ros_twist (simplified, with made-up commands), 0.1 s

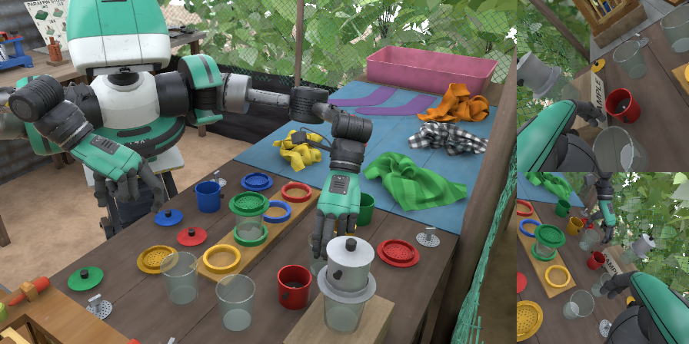R 562 -83 224, 0 0 -100, 51 86 0, 81, tips 15 -1 125, 24 95 126, 6 96 126, -10 40 66, -21 39 59. L 670 266 99, 0 0 -100, -72 70 0, 84, tips 15 3 125, 24 -96 125, 6 -96 125, -10 -40 66, -22 -39 59. Base. Camera 1230 -140 649, -78 36 -51, 42 91 -1

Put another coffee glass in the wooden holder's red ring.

right_twist: {linear: {x: 0.000, y: 0.000, z: 0.000}, angular: {x: 0.00, y: 0.00, z: 0.00}}
right_gripper: {position: 0.082}
right_thumb: {thumb_x: 0.000, thumb_y: 0.000, thumb_z: 0.000}
right_index: {index_x: 0.000, index_y: 0.000, index_z: 0.000}
right_middle: {middle_x: 0.000, middle_y: 0.000, middle_z: 0.000}
right_ring: {ring_x: 0.000, ring_y: 0.000, ring_z: 0.000}
right_little: {little_x: 0.000, little_y: 0.000, little_z: 0.000}
left_twist: {linear: {x: 0.003, y: 0.001, z: -0.082}, angular: {x: 0.00, y: 0.00, z: 0.00}}
left_gripper: {position: 0.079}
left_thumb: {thumb_x: 0.000, thumb_y: 0.025, thumb_z: -0.010}
left_index: {index_x: 0.000, index_y: 0.005, index_z: -0.010}
left_middle: {middle_x: 0.000, middle_y: 0.000, middle_z: 0.000}
left_ring: {ring_x: 0.000, ring_y: 0.000, ring_z: 0.000}
left_little: {little_x: 0.000, little_y: 0.000, little_z: 0.000}
cmd_vel: {linear: {x: 0.000, y: 0.000}, angular: {z: 0.00}}
